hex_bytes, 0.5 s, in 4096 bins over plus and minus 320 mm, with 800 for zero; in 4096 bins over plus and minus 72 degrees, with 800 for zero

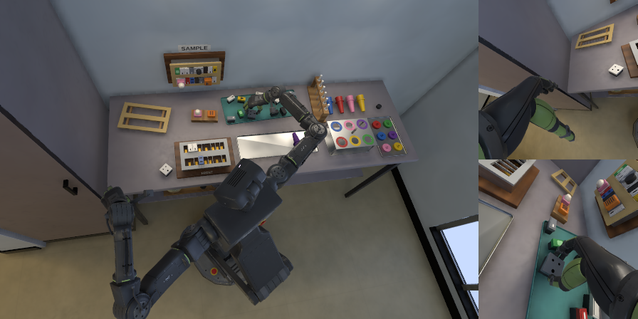R 224 1332 931, -1 100 1, -99 -1 11, 40, tips 15 19 124, 24 74 125, 6 74 125, -10 40 64, -21 40 58. L -317 1071 301, 0 100 0, 63 0 -77, 96, tips 15 12 123, 21 -106 124, 4 -106 125, -13 -107 122, -28 -104 102. Base. Camera 1377, 10 90 42, 99 -11 0

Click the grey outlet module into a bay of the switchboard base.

8298276A67FE8037BABDB8058277E27F67D97F07FD7DE7F28018007E48028057E8800800800800800800000800800800800800800800800800800800800800800800800800800
